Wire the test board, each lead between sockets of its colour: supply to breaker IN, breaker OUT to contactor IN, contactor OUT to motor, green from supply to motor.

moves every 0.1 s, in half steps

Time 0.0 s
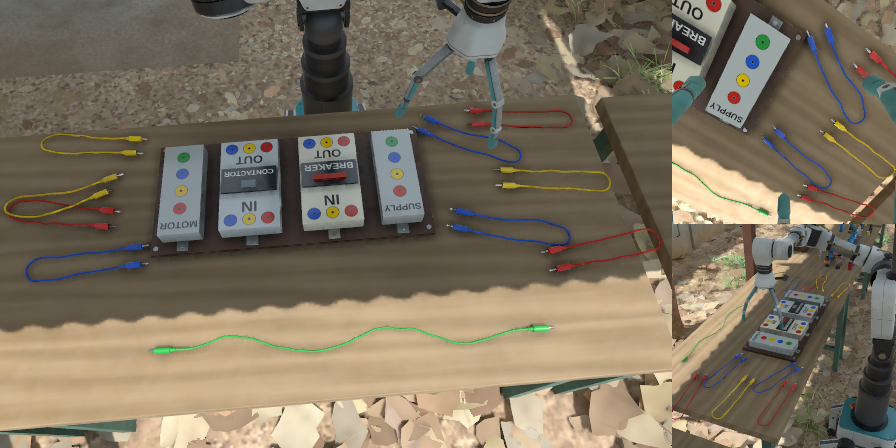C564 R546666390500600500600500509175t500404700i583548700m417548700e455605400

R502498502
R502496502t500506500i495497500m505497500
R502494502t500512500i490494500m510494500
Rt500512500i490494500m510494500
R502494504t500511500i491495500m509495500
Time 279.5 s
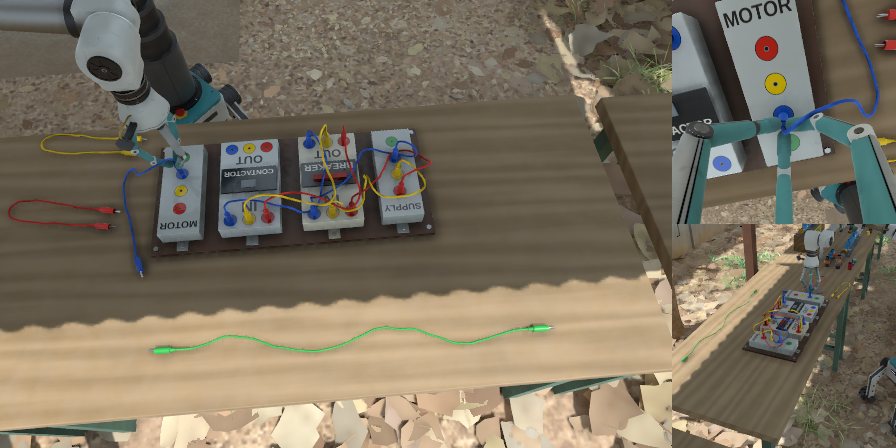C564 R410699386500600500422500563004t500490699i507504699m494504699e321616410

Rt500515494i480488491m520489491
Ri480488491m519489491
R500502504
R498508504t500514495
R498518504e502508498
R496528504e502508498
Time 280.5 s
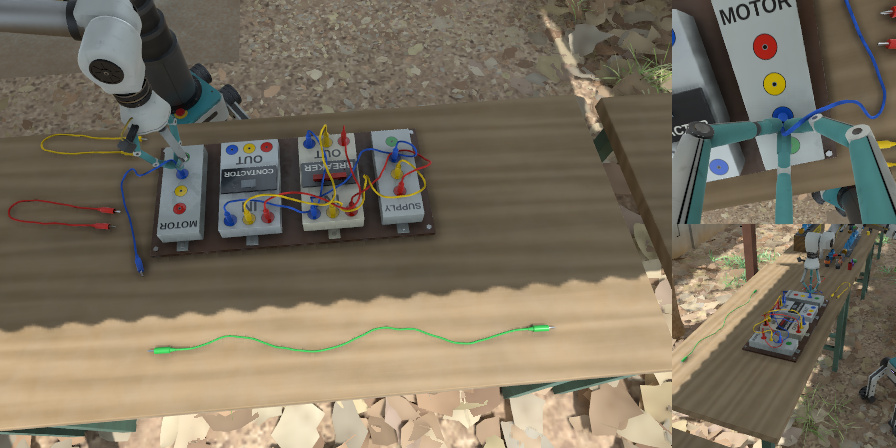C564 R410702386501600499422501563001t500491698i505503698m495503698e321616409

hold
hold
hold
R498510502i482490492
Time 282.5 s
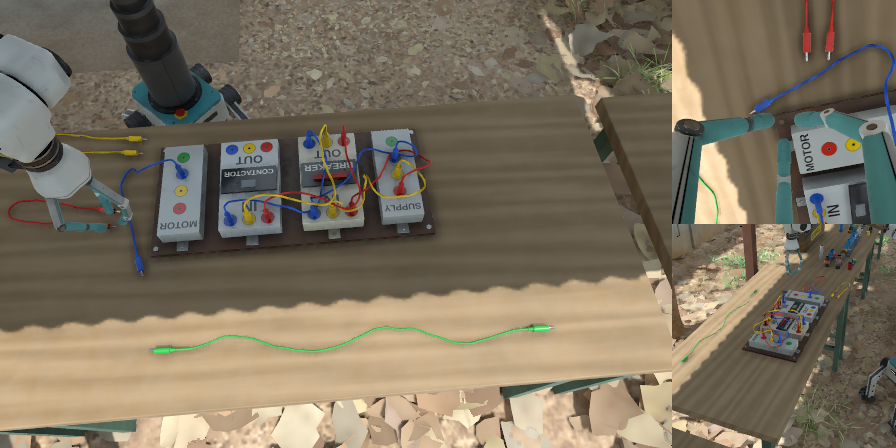C564 R390690347501600501567499574025t500481699i517510699m484509700e321612410

R484612471498584502500e519548491
R489606487498558500500e515546489
R493588492498534500500
R496558498
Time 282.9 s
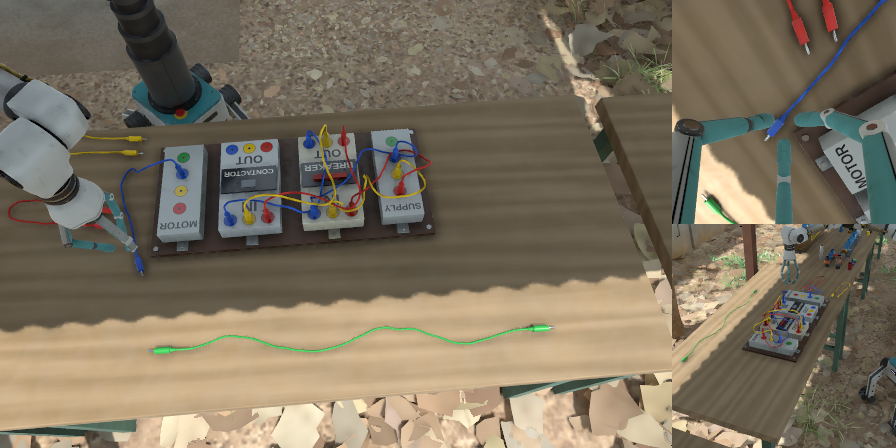C564 R388706344500600501586500550025t500481699i517510699m484509700e323618409

hold
hold
hold
hold
hold
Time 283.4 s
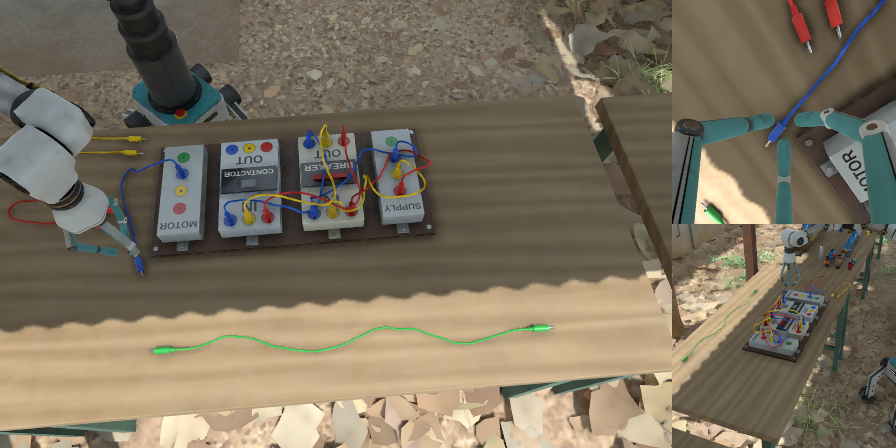C564 R388709343500600500587500549025t500481699i517510699m484509700e323620409

R514520497
R527540490500502500500
R529558490
R523560492
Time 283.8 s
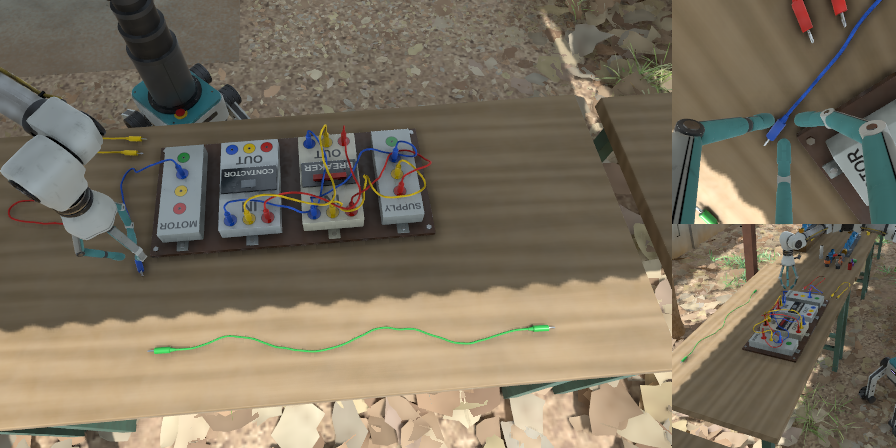C564 R391714342500600500587500549025t500481699i517510699m484509700e328623408

R510550497
R502536502
R500522504e520516499
hold
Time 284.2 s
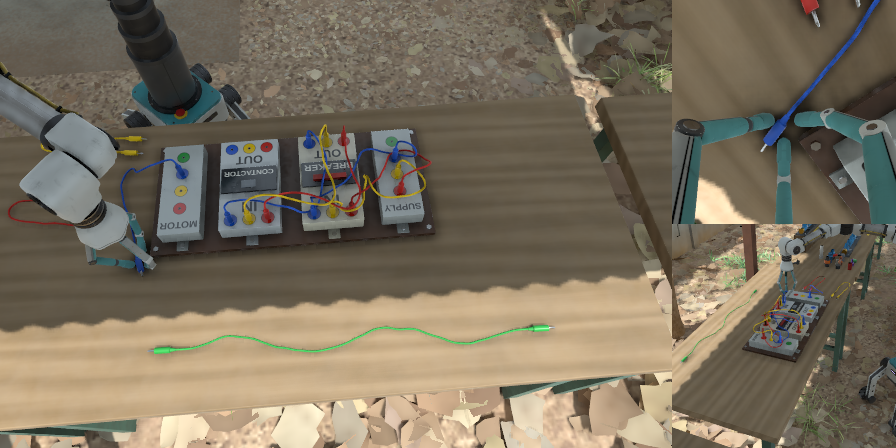C564 R392720341501600500587499548024t500481699i517510699m485509699e330626408

Rt500502500i498499500m502499500
Rt500504500i497498500m504498500
R498510504
Rt500504500i497498500
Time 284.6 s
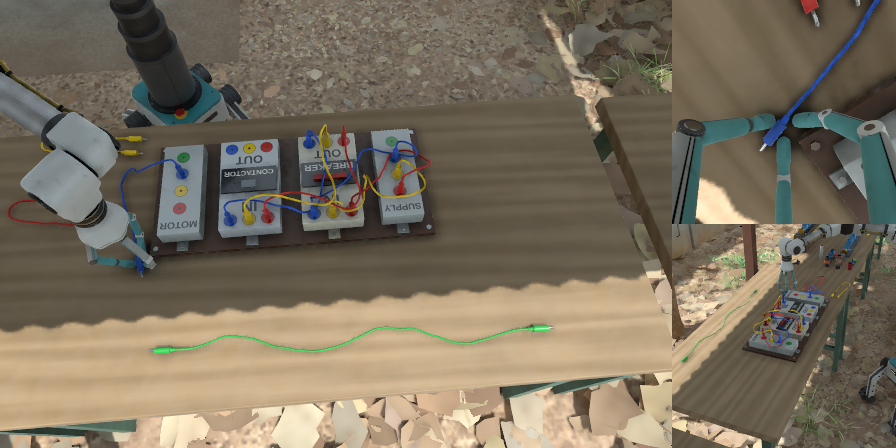C564 R392720341500600500587500548020t500483699i515508699m487507699e331626408

Rt500504500i497498500m504498500
Ri497498500
Rt500504500i497498500m503498500
Rt500504500i497499500m503498500
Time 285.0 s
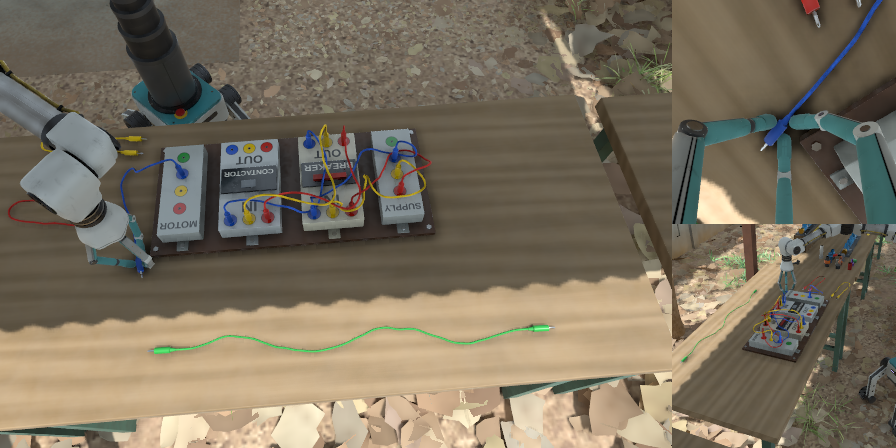C564 R392720341500600499588500548015t500484699i512506699m490506699e331626408

Rt500499500i497498500m503498500
Ri497498500m499500500
Ri497498500
Ri497499501
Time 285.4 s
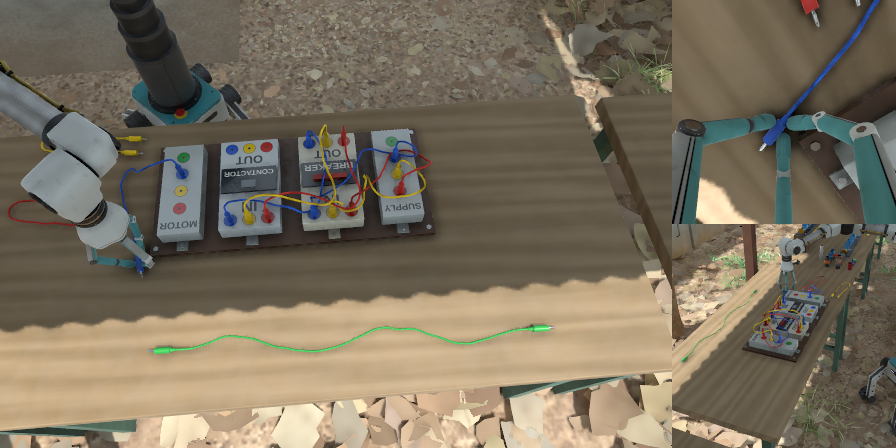C564 R392720341500600500587500548013t500483699i509505699m490505699e332626408

Rt500499501
Rt500502499i497499499m503499499
Rt500508497i491496496m510494496
Rt500514495i484492493m517490493
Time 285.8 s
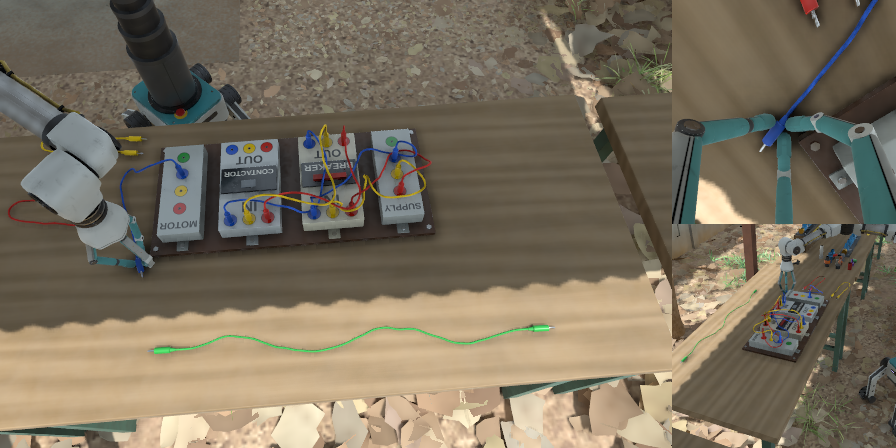C564 R392720341500600500587500549011t500483699i508504699m491505698e332626408

Rt500514496i485490493
Ri487490494m511492495
Ri488490494
Rm511491495
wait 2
R500474506i489489494m510491495
R498440504498496500500
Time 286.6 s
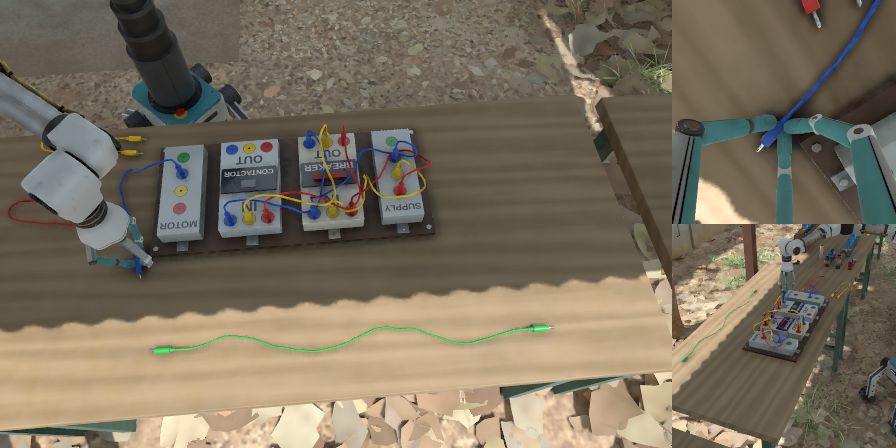C564 R392720341500600500587500548006t500484698i505503697m495504697e331626408

R498396506492482503500e478456504
R499364510482462505500t500509498i495492497m504494498e464436507
R503356518473438510500e455432509
R510364527467422514500t500510497e451432512
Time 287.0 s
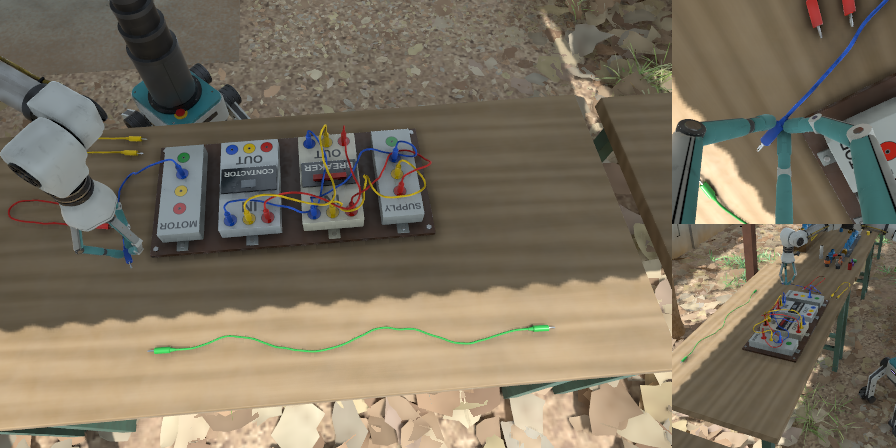C564 R392704341499600493579506561006t500484699i505503697m495503697e326618409

R523384546463410521500i495492497e451452510
R537406567462406527500e460470507
R550432585462404533500
R559454594461404539500
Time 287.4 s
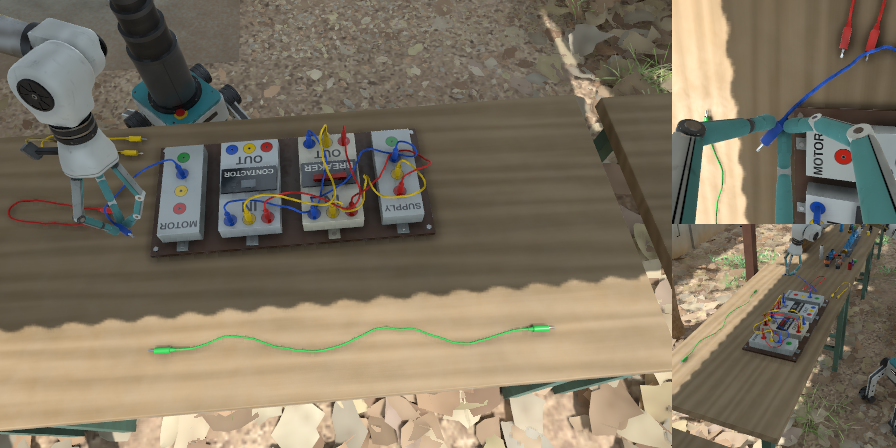C564 R396688348495596472540528587006t500484698i505503698m495503697e319611411

R563472598463406545500
R561482600463408549500t500511496i496491497m503494498e532496502
R561490600464410555500
R561496600464412561500
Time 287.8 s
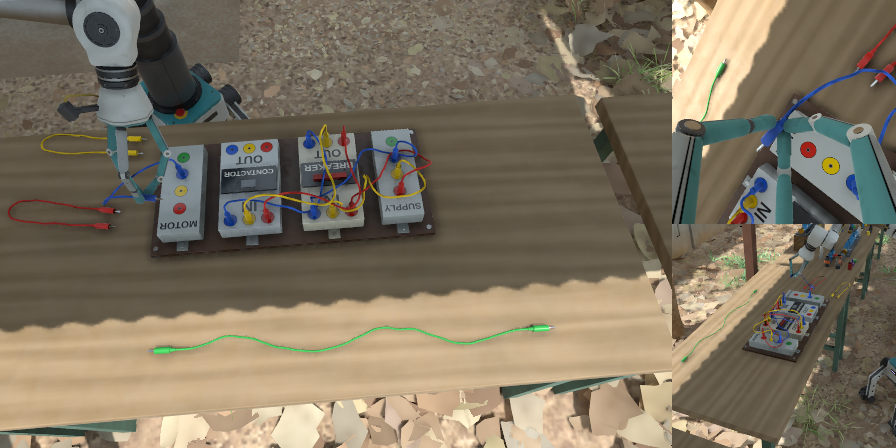C564 R406684360491586450486548586006t500484698i506503698m494503698e322608412

R563498600465416567500
R563498600465420571500
R563498600467426575500
R564500602468430579500e629472543
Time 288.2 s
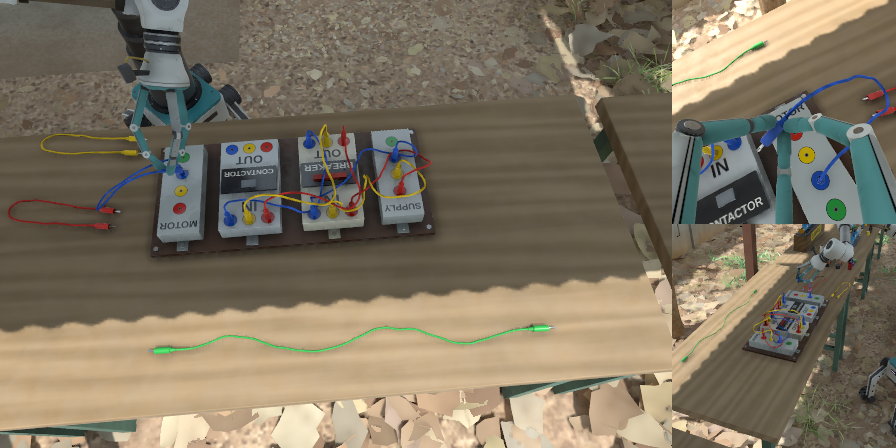C564 R415683373488571431435547560006t500484698i506503698m494503698e337605414

R566502603468436583500t500512496m502493498e644474556
R568504605468440587500e651478567
R570512609470446586500e658492579
R570526609472452586500
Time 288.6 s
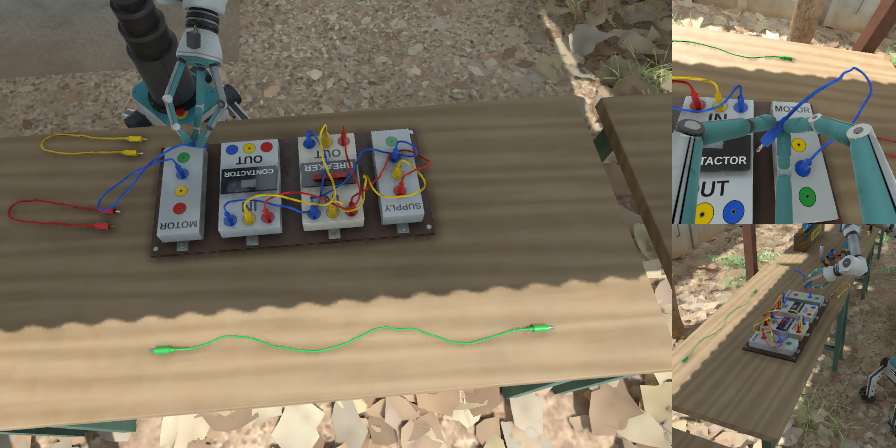C564 R426683388485553416405517527006t500484698i505503698m494503698e359601423

R557554592475462576500
R543576567480472562500
R523582540487482541500
R509574519
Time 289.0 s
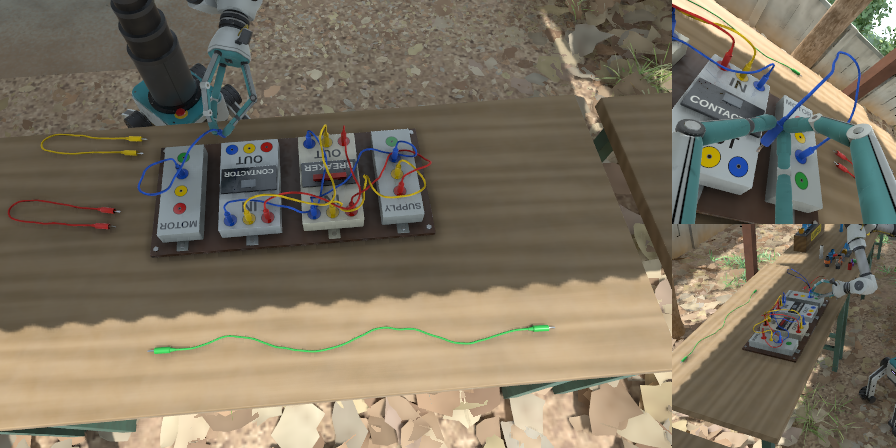C564 R434691399484538409402484510006t500484698i505503698m494503698e380607434

R503550510
hold
hold
hold
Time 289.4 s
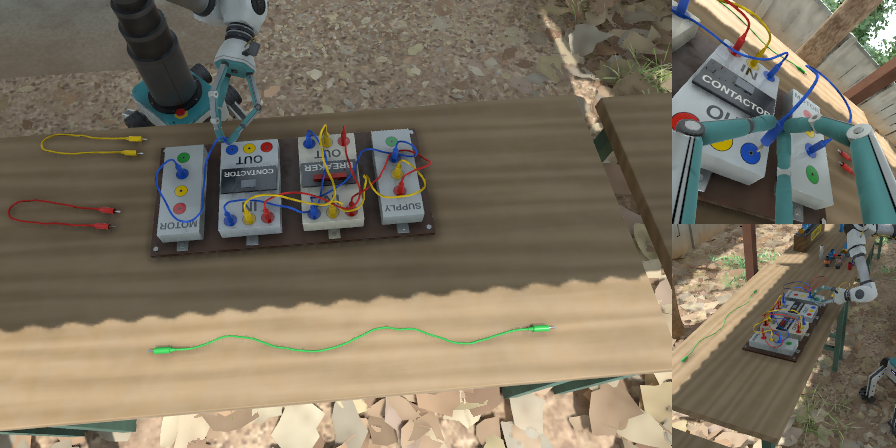C564 R434698400484536408402480509006t500484698i505503698m494503698e383612435

hold
hold
hold
hold
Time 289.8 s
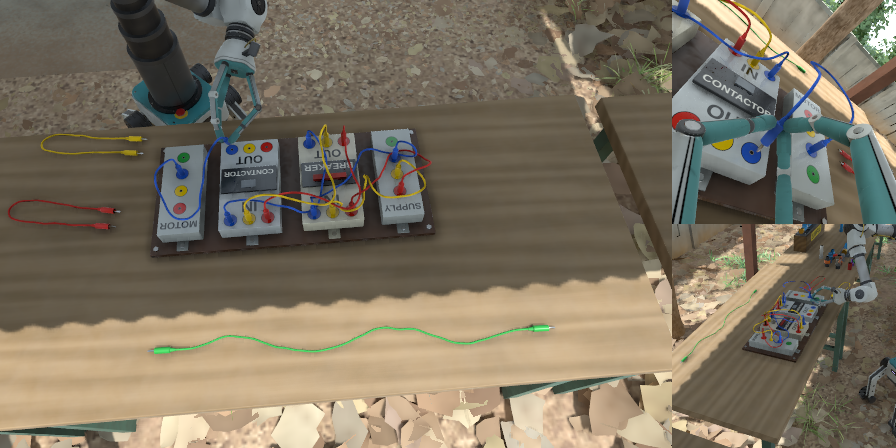C564 R434698400485536408402480508006t500484698i505503698m494503698e383612435

hold
hold
hold
hold
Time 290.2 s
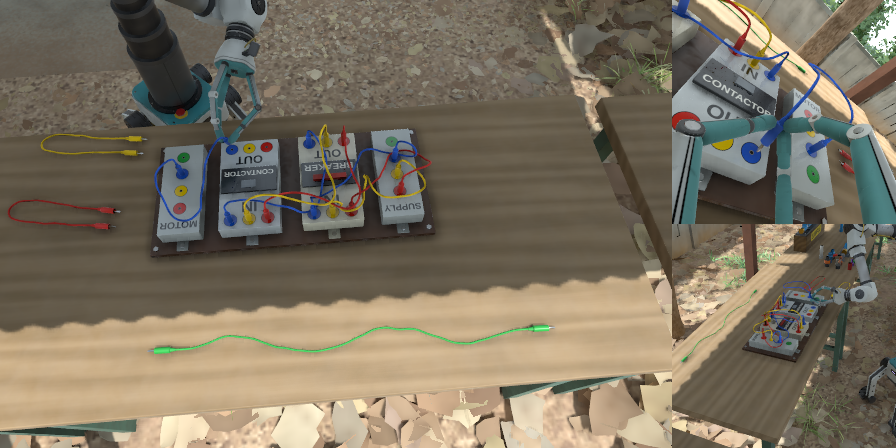C564 R434698400485536408402480508006t500484698i505503698m494503698e383612435

R498502498500502496500
R496508494497504490500
R496510494
R498512496
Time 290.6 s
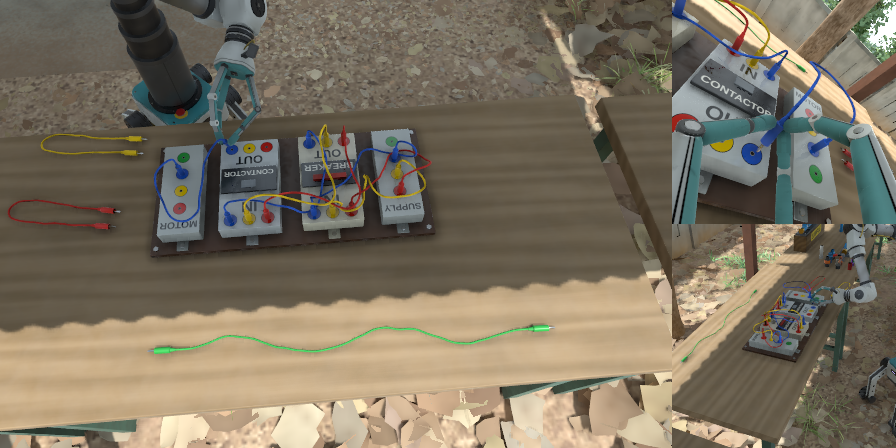C564 R434699399484536408402482510006t500484698i505503698m494503698e383613434

R500510500
R500512502
R500510504
R500510504
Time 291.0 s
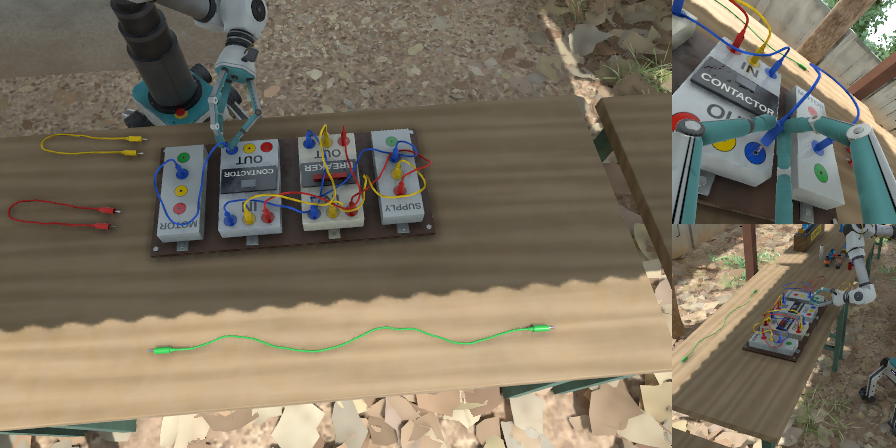C564 R434701398484536408402484510006t500484698i505503698m494503698e383614434

R501504512
R501498518
R502496526
R504498528t500513496i495491497m502492498
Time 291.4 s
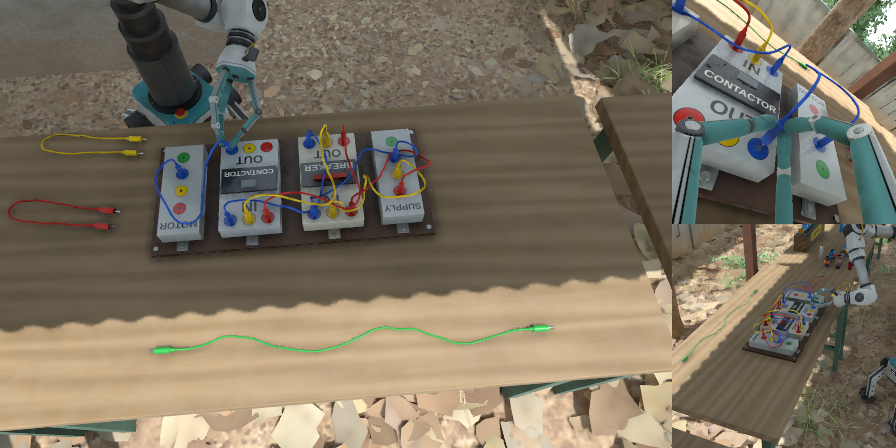C564 R434701400484536408402484510006t500484698i506503698m494503698e384615435

R504502522t500515495i493490496m504491497
R503502516t500516495i491488495m506490496
R501504510i490487495m507489496
R500508506t500515495i490487494m507490496
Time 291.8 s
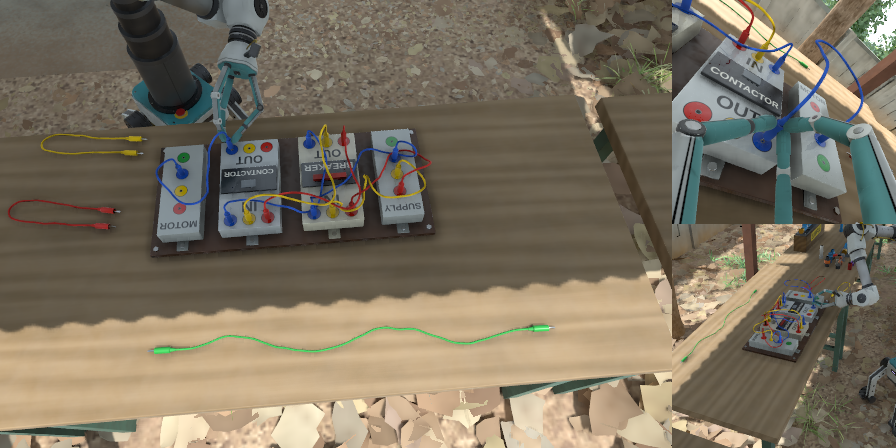C564 R435702402485535408402484510006t500485698i506503698m494503697e385616436

R498510504
R498510502
R498508502
hold
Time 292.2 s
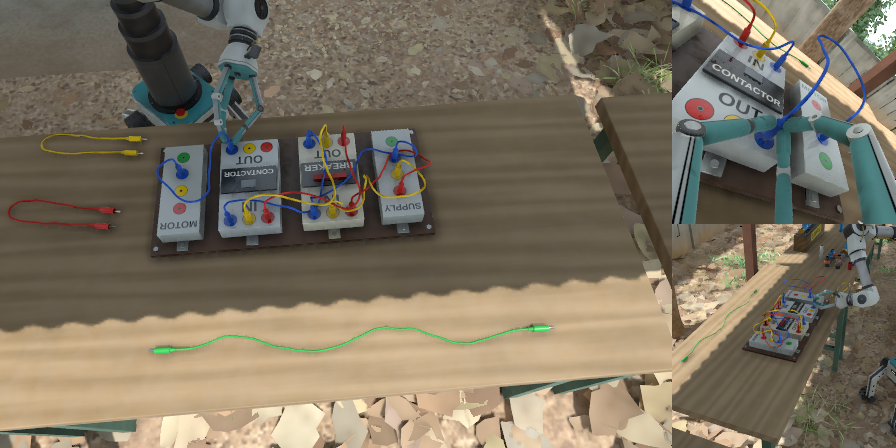C564 R435703403485535408402484510005t500485698i506502698m495502697e385616436

hold
Rt500514495i490487494m505490496
hold
hold
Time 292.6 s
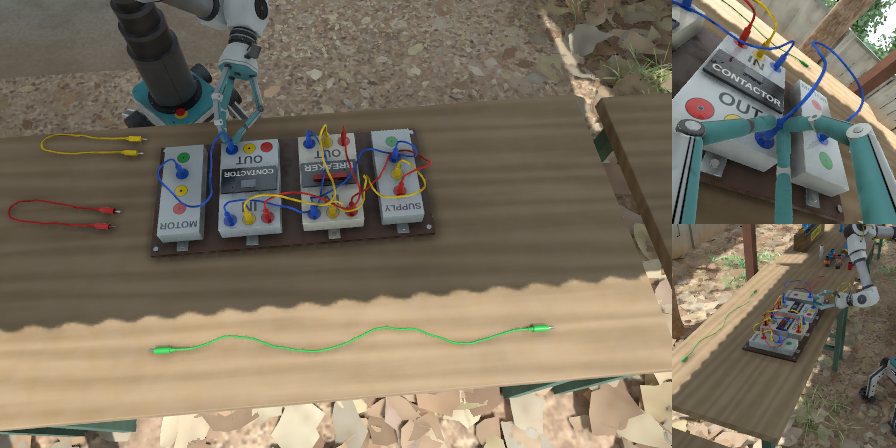C564 R435703403485535408402484510005t500484698i506502698m495502697e386617436

R500500500t500512496i492490495m503493497
R500494500504500500500t500504499i497496498m501497499
R500488498520502495500t500499500i501500500m499500500
R500480494541506491500t500499500i501500500m499501500
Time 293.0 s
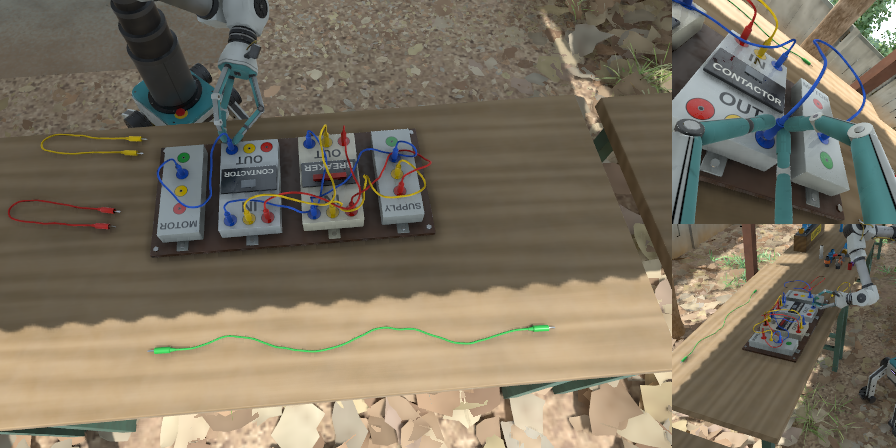C564 R435703403485540409402485510008t500483698i507503698m495502697e385616435

R499472490569510483500t500499500i501501500m498501500
R499466484591512479500t500499500i502501500m498501500e364450418
R501464480606514474500t500499500e345464413
R502464476614514472500i501500500e348490419
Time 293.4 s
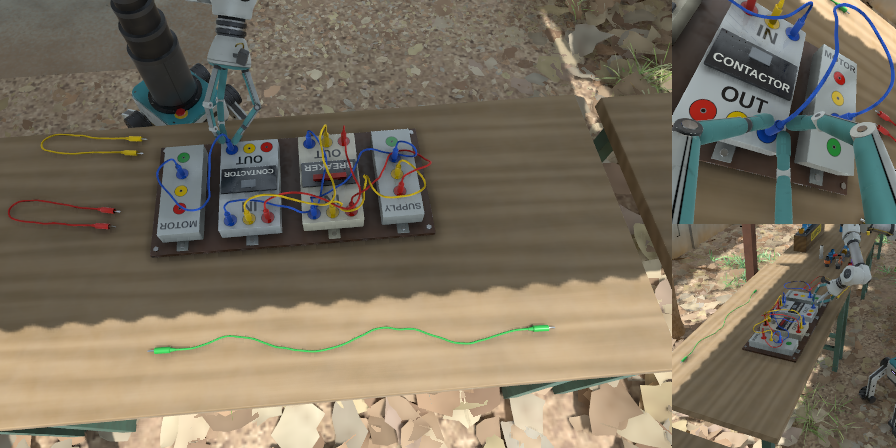C564 R434702402485572432401489511011t500481698i509504698m493504697e367609424

R502468476612514470500i502501500m498501500e361512430
R502476476604512470500i505503501m494504502
R503482480586510476500t500501501i505504501m493504502
R501488486567508481500t500500501i500501501m499501502
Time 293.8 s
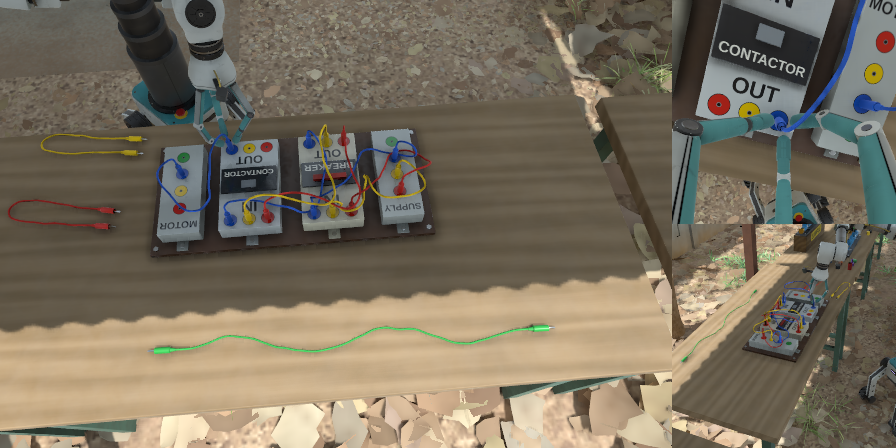C564 R435700401495598482401498515019t500481699i513507699m488507699e348611415

R501492492541504487500t500503501
Rt500504500m502499500
Rt500505500
Rt500502499i496498499m504498498
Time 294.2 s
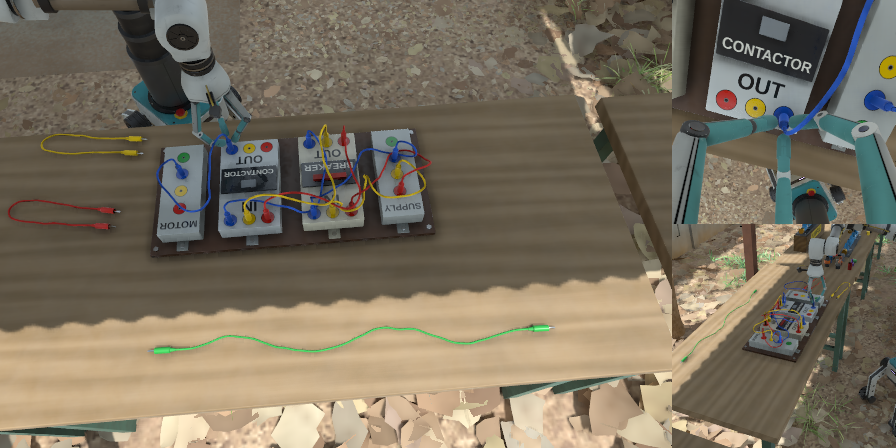C564 R436699401501600500401501516014t500486699i511506699m489506699e344614413

Rt500507497i490494496m510494496
Rt500502500i498499500m502499500
Rt500505499i495498498m505497498
Rt500510497i488494495m512493495
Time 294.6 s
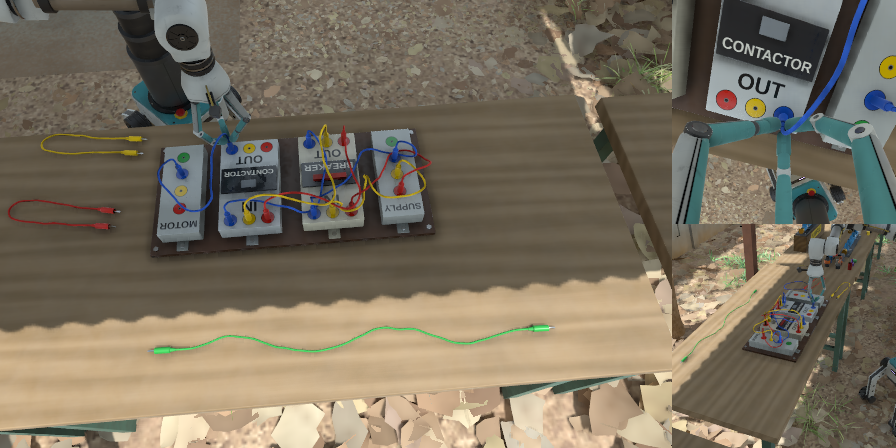C564 R436699401501600500401501517003t500490698i506504698m494503698e344614413

Rt500514495i483491492m517491492
Rt500514495i484490493m517491493
R498502504
R498508504500500502500i484490493
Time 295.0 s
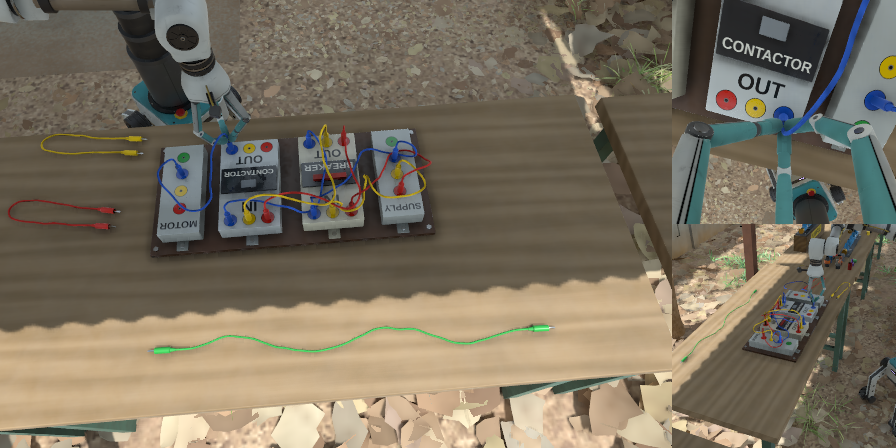C564 R436700401501600500401501516001t500492698i506503697m495503698e344614413

R498518502m516490492
R496528502
R494534502
R492536503
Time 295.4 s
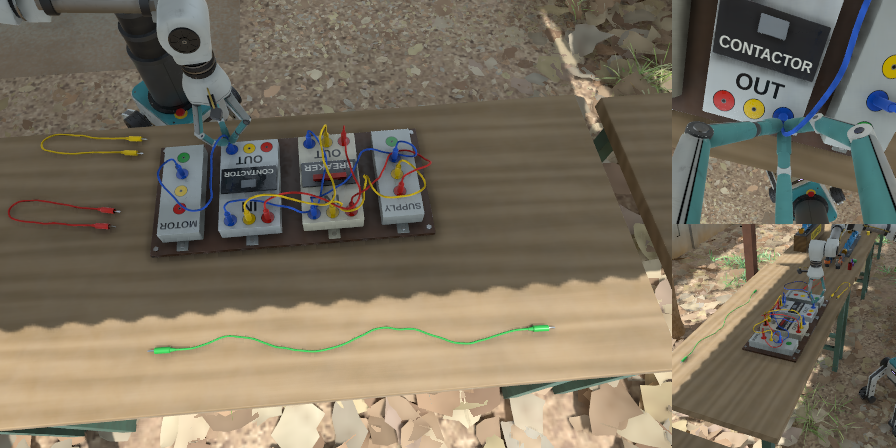C564 R435702401500600500401501516001t500492698i505503697m495503697e345616413

R494530502
hold
hold
hold
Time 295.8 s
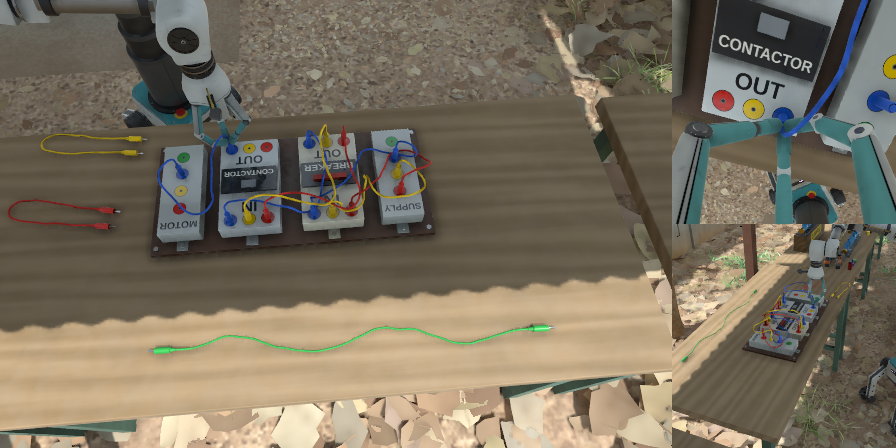C564 R435702401501600499401501516001t500491698i505503697m495503696e344616413

hold
R498510502t500512496i486492495m514492495e502496502
R500492502t500504499i495497499m505497499
R500460502500500500500t500493501i507504502m492504502
R494426502500502500500t500490502i511506503m488506503
